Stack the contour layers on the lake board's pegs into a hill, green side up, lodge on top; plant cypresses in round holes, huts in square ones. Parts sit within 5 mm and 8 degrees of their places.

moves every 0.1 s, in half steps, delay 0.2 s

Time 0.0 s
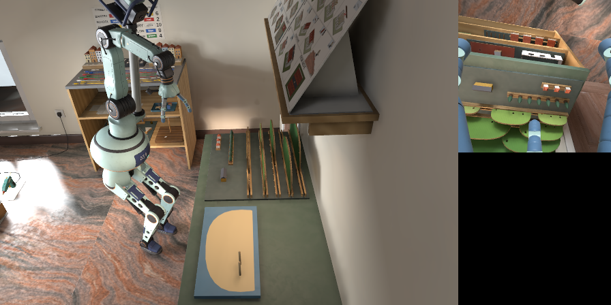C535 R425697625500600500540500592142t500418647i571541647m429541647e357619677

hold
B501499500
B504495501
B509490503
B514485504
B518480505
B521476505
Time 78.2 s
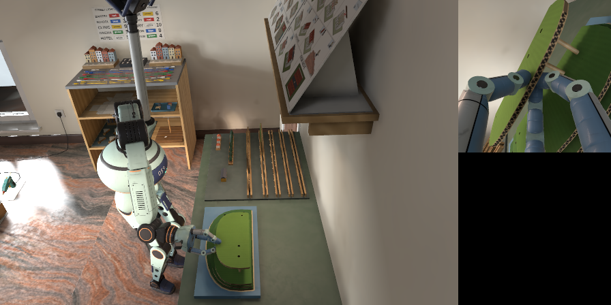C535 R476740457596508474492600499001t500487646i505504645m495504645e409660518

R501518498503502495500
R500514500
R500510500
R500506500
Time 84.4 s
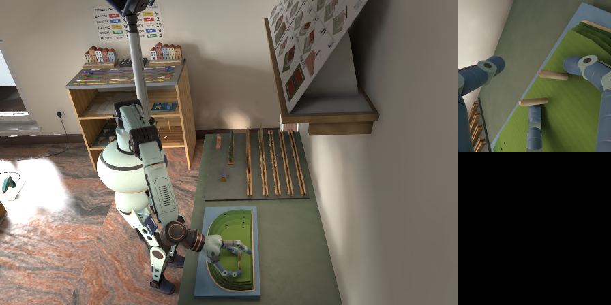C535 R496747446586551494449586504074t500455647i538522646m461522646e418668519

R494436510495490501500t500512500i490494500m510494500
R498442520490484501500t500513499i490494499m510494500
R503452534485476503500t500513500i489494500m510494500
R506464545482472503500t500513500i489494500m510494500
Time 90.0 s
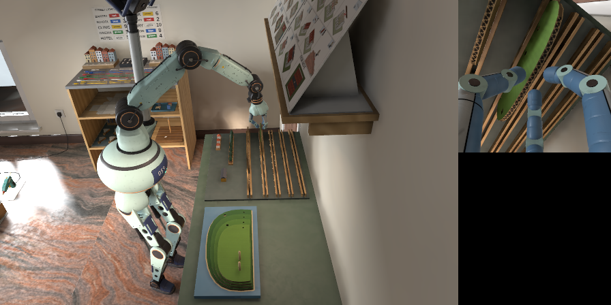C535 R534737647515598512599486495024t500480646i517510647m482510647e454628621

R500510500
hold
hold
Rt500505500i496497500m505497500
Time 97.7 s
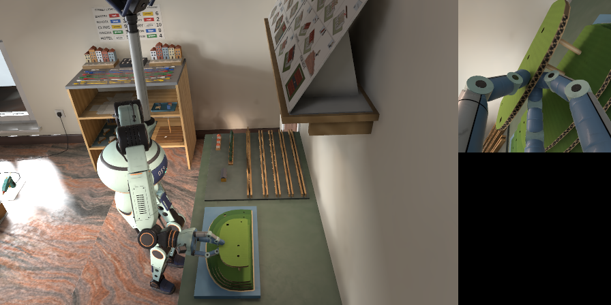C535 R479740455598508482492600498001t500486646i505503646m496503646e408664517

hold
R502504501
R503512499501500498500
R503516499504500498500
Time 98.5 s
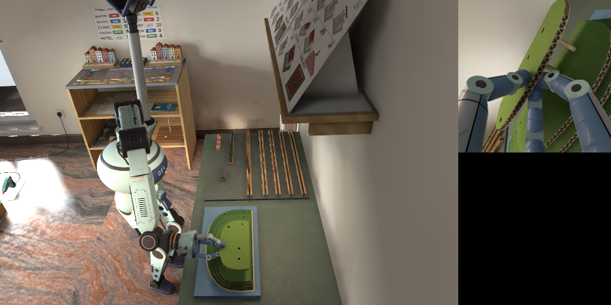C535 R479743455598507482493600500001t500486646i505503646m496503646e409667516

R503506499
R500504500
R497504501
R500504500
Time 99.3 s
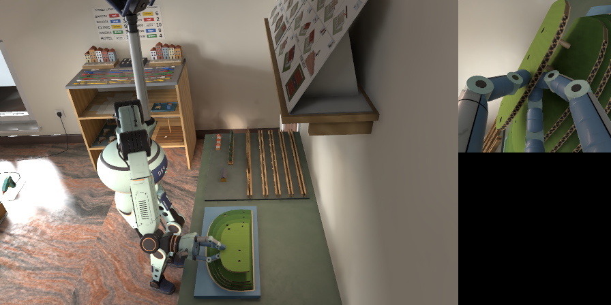C535 R479746455598507482493600500001t500486646i505503646m496503646e409670516

R500506500
R501506498
R501508498
R500508500
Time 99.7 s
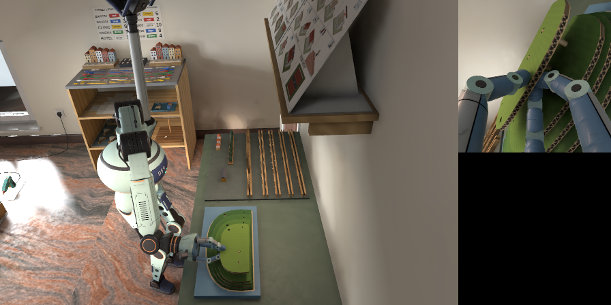C535 R479747455598507482493600500001t500486646i505503646m496503646e409671516

R500508500
R500506500
hold
hold
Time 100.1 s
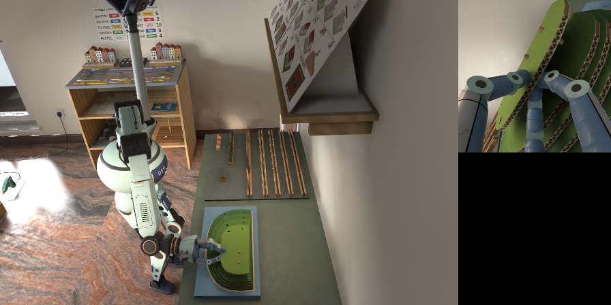C535 R479749455598507482493600500001t500486646i505503646m496503646e409673515

hold
R500498500502498501500
Rt500520488i476486480m525485479
R500498500501500503500t500507497i491495495m509494495
R500498500500500504500t500499500i501500500m499500500
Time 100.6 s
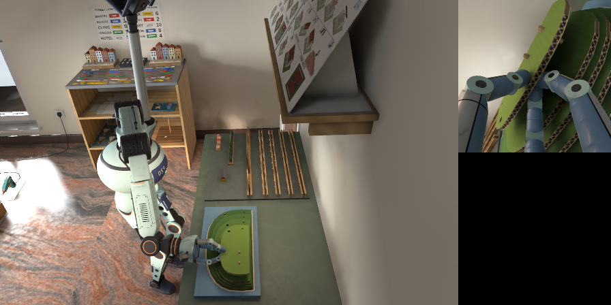C535 R479749455598508483492600501001t500486646i505503646m496503646e409673515

R497498501500498507500t500497500i502501500m497501500
R495498501501498510500t500496499i504502499m496502499
R486496501502496513500t500483500i516509500m482510500
R474494501503496515500t500471500i527516500m470517499
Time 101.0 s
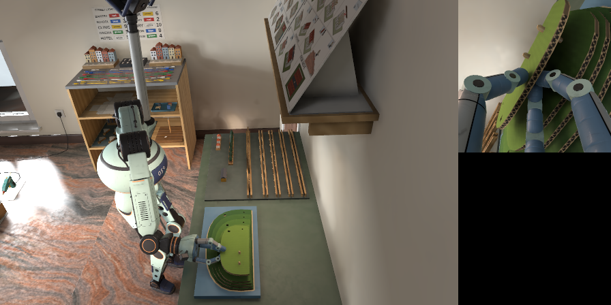C535 R479749455598512483488599501007t500483646i508504647m493504647e409671516

R469488501502496520500t500473501i528516501m470517500
R471480502505494524500t500487500m480511500
R481466500504492528500m491505500
R492454498505492531500
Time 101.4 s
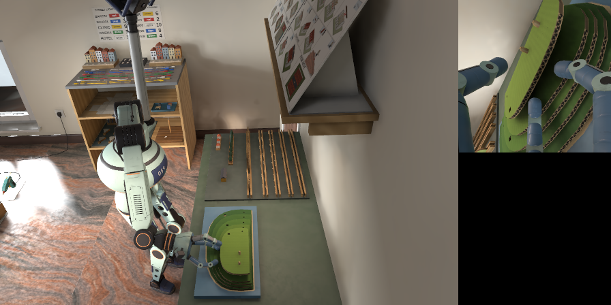C535 R473747456596525486475597502065t500455647i533519647m466520647e406664516

R508454495504494525500
R518460492502496520500
R526472487502496513500
R532482484502498508500
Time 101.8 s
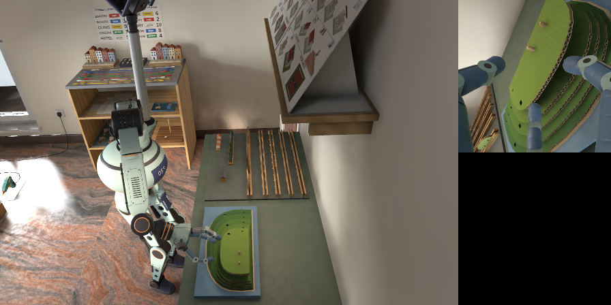C535 R473738455590543492457590503073t500455647i538522647m461523647e405650520

R537490485
R538492483
R536492482499500502500
R535492484501500503500
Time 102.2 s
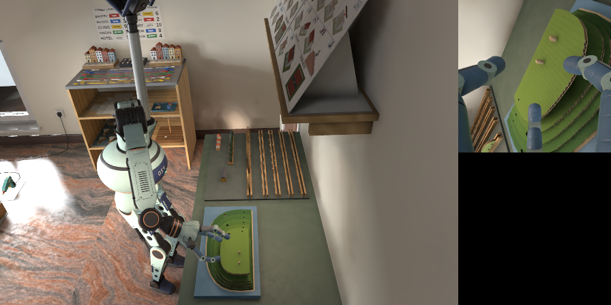C535 R480735452587548494452588504073t500455647i539522647m461523647e409649522

R535492484501500503500
R537494485
R534502490
R533510492500500500500
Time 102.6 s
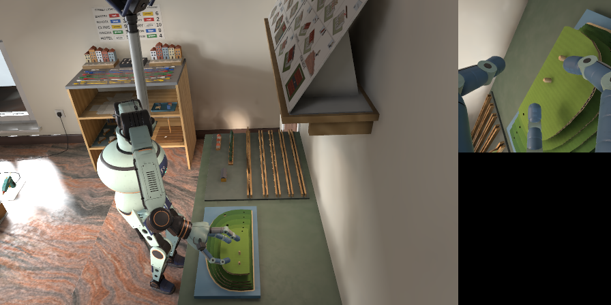C535 R488733448586550494450587504073t500455647i539522647m461523647e412653522

R528516496
R522524499
R513528498
R505534499
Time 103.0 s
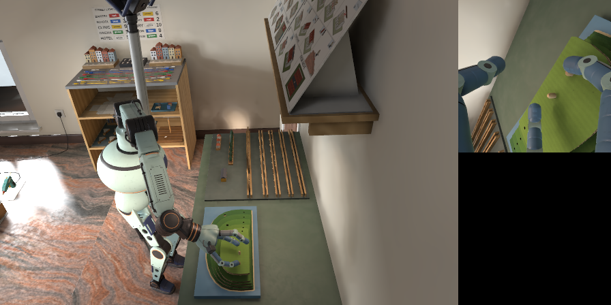C535 R494736447586550495450587504073t500455647i539522647m461523647e416659521

R503536499
R502534501
R500524500
R500516500
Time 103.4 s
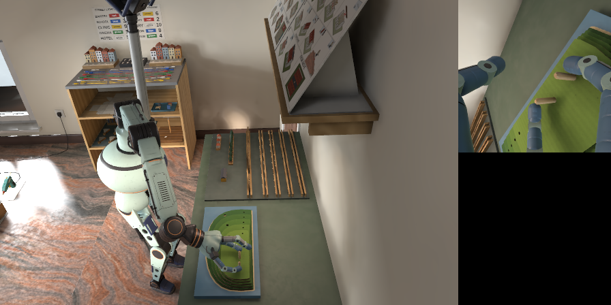C535 R496743446586550494450587504073t500455647i539522647m461523647e417665520

hold
hold
Ri500501500
hold
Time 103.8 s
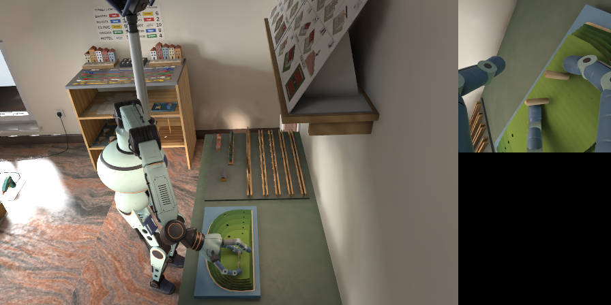C535 R496746447586550494450587504073t500455647i539521647m461523647e417668519

R500498500i501502500
R497490501
R496476500
R493456500497498501500i500500499
R492444505496494502500t500506500i495497500m505497500
R492444514492488502500t500512500i490494500m510494500
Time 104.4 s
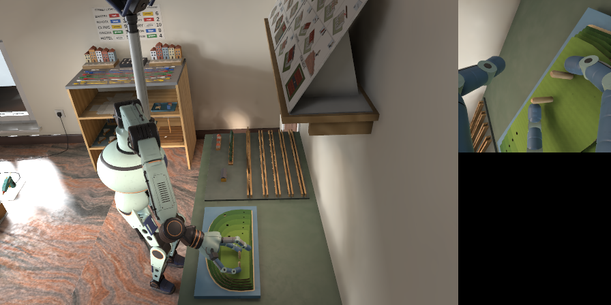C535 R495742447586550494450587504074t500455647i539523647m461523647e417665520

R494454522487482502500t500512500i490494500m510494500
R500466532485476503500t500512500i490494500m511494500
R503472541481470505500t500512500i490494500m511494500
R508478549479468504500t500512500i490494500m511494500
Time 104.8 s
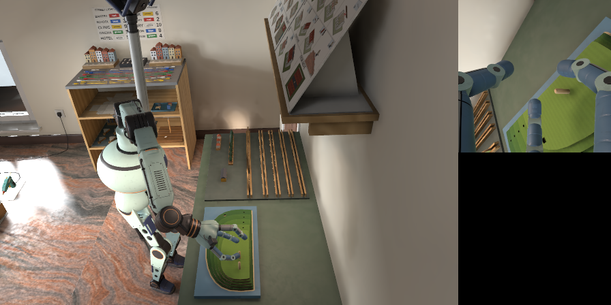C535 R494731450586551499449586492053t500466647i531518647m470518647e416656522

R510484554480468502500t500505500i491495500m505497500
R510488557481468505500t500504500i496497500m505497500
R511488560481466505500t500503499i498498499m504498499
R511492564482466503500t500509497i492495496m511494495
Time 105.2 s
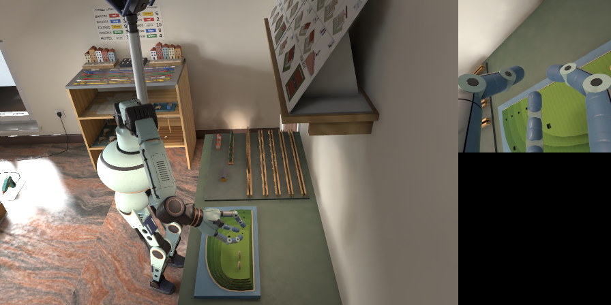C535 R495727462583554511452581467030t500478647i520512647m480512647e417649525

R512492565482468503500t500501500i499499500m501499500
R513494568481468505500t500498501
R513494568483468506500
R516496572484466504500i501501501
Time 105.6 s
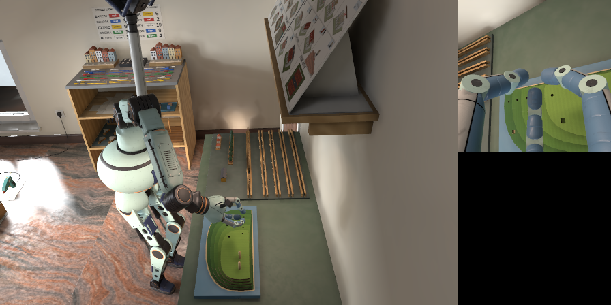C535 R498725476578559522460573444019t500483646i516509645m486509645e420643530

R513496573482468503500
R513498573482468503500
R513496573482468503500
R515498574482468503500
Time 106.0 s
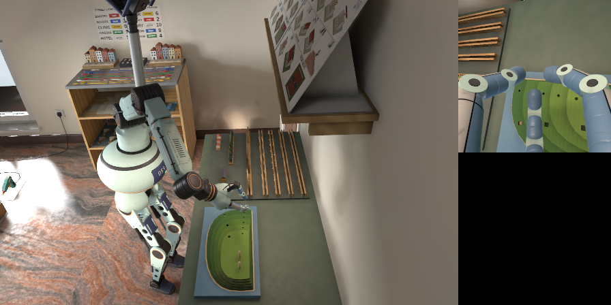C535 R501724492569565531474562426024t500480647i518510647m483510647e423636536

R515498574482468503500
R514498575481466505500
R514498575484468504500
R514500575484468504500
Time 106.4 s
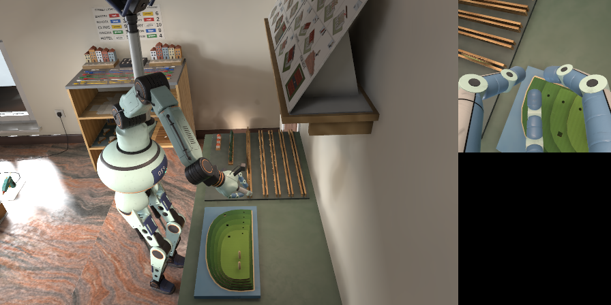C535 R504724509559572537492550414024t500480647i518510647m483510647e427629544

R514500575482468503500
R513500577480468502500
R513500577483466501500
R513500577483466501500
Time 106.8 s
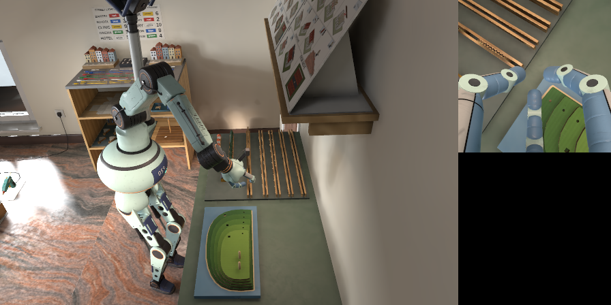C535 R506725526548579539513538408024t500480647i518510647m483510647e431624553

R511500576482468503500
R511500576483468501500
R510502578483468501500
R511502576481468500500
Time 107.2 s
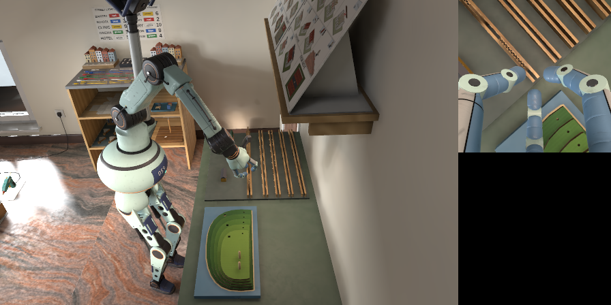C535 R509725545536585538539524411024t500480647i518510647m483510647e434618565

R511502576481468500500
R508504577481468500500
R509502575482468499500
R509504575484468500500
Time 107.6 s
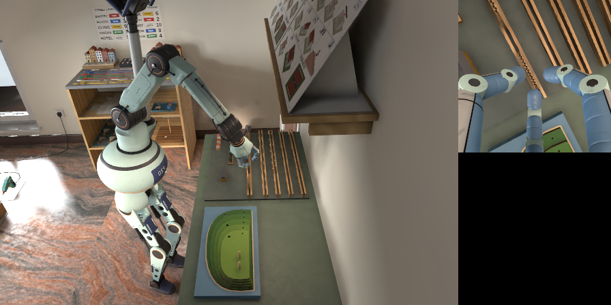C535 R511726560527590534557513419024t500480647i518510647m483510647e435615573

R508506572484468500500
R507506571482468499500
R506506573482466499500
R506508569482468499500
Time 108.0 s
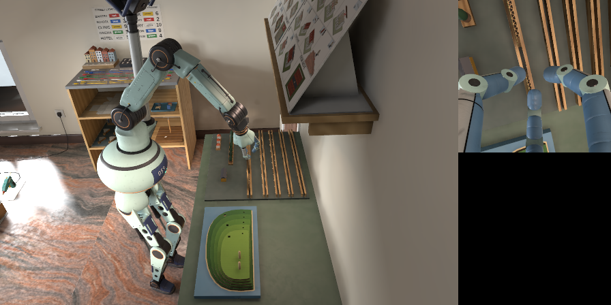C535 R513727576520594527575503434024t500480647i518510647m483510647e437613582

R504510568482468499500
R505512563483468497500
R506514561483466497500
R504516556483468497500
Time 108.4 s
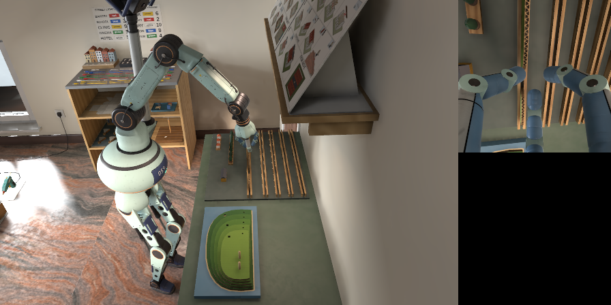C535 R514729592516597517591493458024t500480647i518510647m483510647e439612594

R503520550483470497500
R502522543483470497500
R501522533483472497500
R500520523488478497500
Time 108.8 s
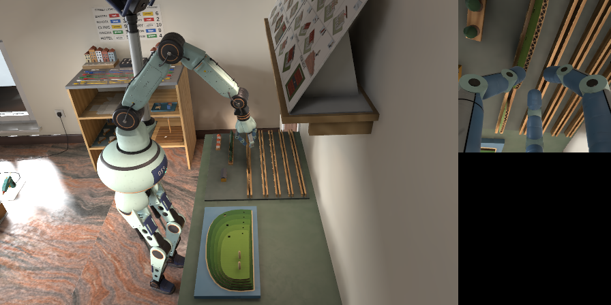C535 R515733602515599509597487480024t500480647i518510647m483510647e441612599

R501514514494486499500
hold
hold
R500500500500500500500
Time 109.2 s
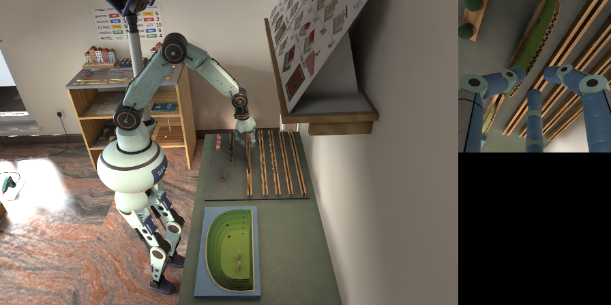C535 R515737607515599503599485495024t500480647i518510647m483510647e443614604

hold
R500502500
R497508501
R497518501499500502500
R497526501
R497530501
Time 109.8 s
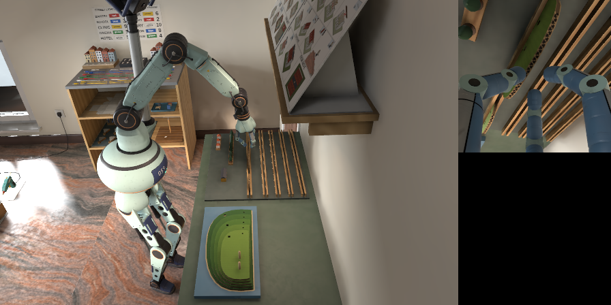C535 R515737607515599503599485496024t500480647i518510647m483510647e443614604

R497526501
R500520500
hold
R500502500
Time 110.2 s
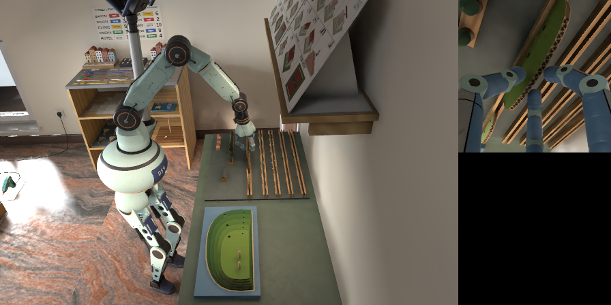C535 R514743607514599503599486496024t500480647i518510647m483510647e446617604

Rt500505500i496498500m505497500
hold
Rt500505500i495497500m505497500
Rt500505500i495497500m505497500
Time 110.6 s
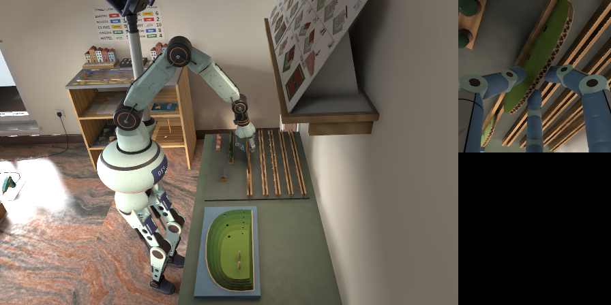C535 R514745607514599503599486496023t500480647i517510647m483510647e447618604

Rt500505500i495497500m505497500
Rt500501500i495497500m505497500
Ri495497499m506496499
Ri494496499m507496499
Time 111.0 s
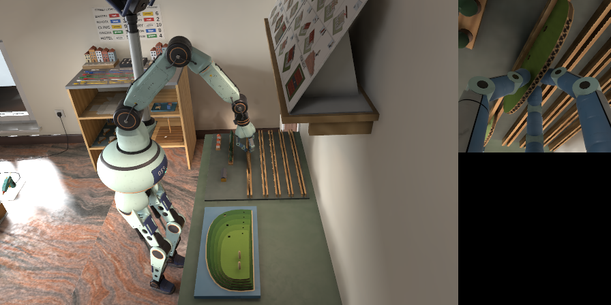C535 R514745607514599503599486496011t500486647i512507647m489507648e447618604

Ri494496499m506496499
Rt500502499i496497499m503498498
Rt500513494i487492491m514491490
Rt500522488i476486480m525485479
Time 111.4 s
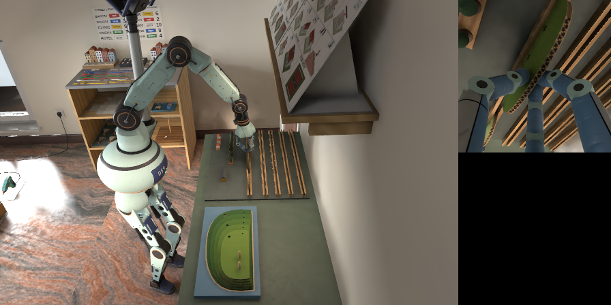C535 R514744607514599503599486496006t500485648i508505648m493505648e447618604

Rt500529482i469482470m532481469
hold
hold
R502492501
R500482500
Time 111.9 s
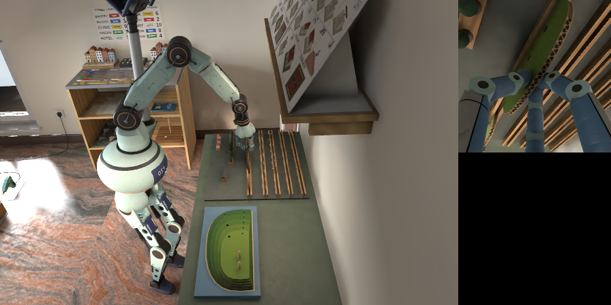C535 R514745607514599503599486496001t500487646i505504646m495504646e447618604

R496464500500500496500
R491448499499500490500
R485436498500502484500
R481432496503506479500i471482472m531481471
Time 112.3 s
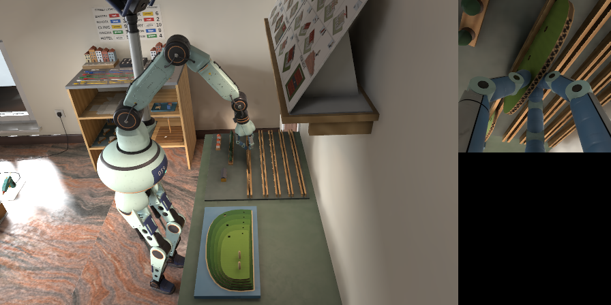C535 R514740607515599503599485496001t500487646i505504646m495504646e444615604

R480440486509514485500
R484454476513520494500
R490466466518524501500
R492474458522528506500
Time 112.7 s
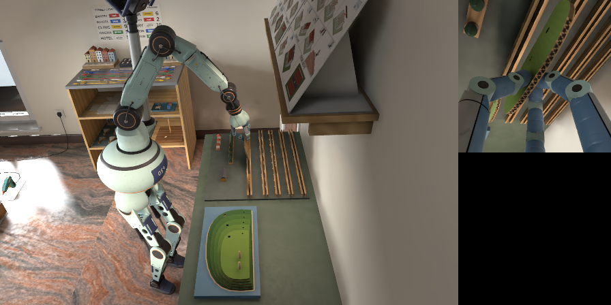C535 R510726606528596504596472490001t500487646i505504646m495504646e431605603

R492480451524528507500
R492482447522528506500
R492486442523528504500
R491488437523528504500
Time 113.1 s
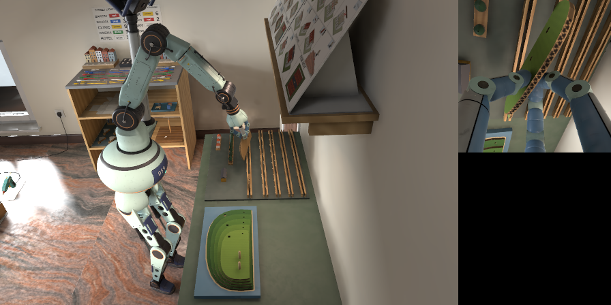C535 R508720597528595514592478467001t500487646i505504646m495504646e426603597

R491492432523528504500
R491494432523528504500
R492494430524528503500
R491496429524528503500
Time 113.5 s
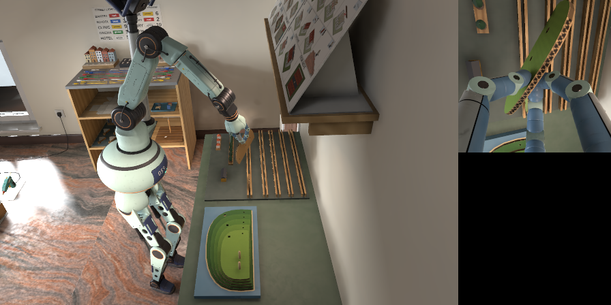C535 R506717584529593524583489445001t500487646i505504646m495504646e425603590

R489500428525528501500
R489502428523528500500
R490502427523528500500
R490502427526526499500
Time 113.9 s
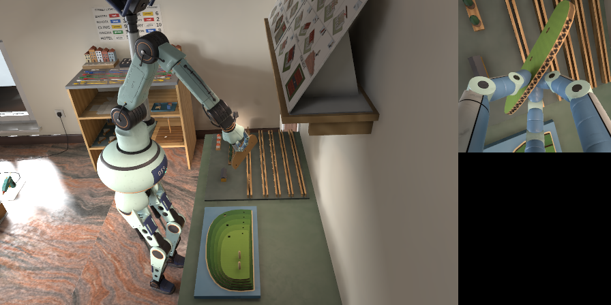C535 R504716569534587535569502427001t500487646i505504646m495504646e425605581

R487506427524526498500
R487506427524528498500
R487506427524528498500
R486508425524528498500
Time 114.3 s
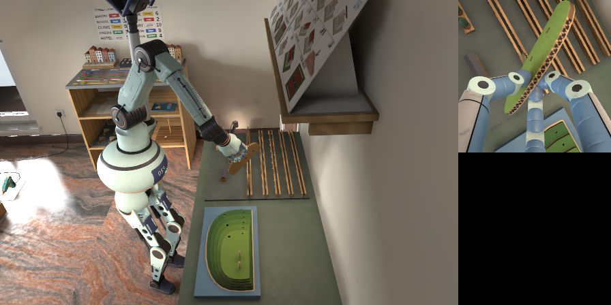C535 R502717552542580543552517416001t500487646i505504646m495504646e426610570

R487510427524526495500
R486510429524526495500
R485510426525528496500
R485510426525528494500
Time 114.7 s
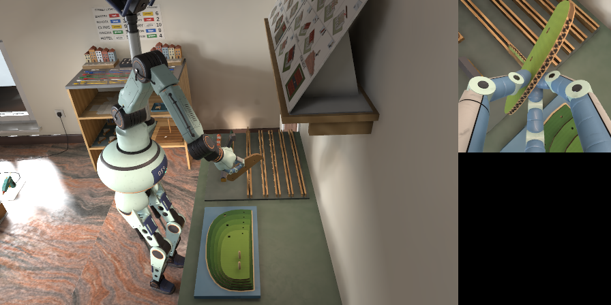C535 R499718534555569547533534412001t500487646i505504646m495504646e425618555

R485512426525528494500
R484512428525528494500
R485512431525526494500
R485512431525526494500
